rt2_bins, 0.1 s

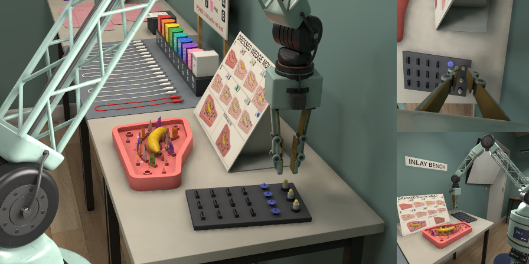R 377 -662 890, 1 1 -100, -14 -99 -1, 26. Base. Camera -959 -50 1653, 87 -25 -42, -28 -96 0

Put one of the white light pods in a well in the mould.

0 128 128 126 128 128 128 217 128 128 128
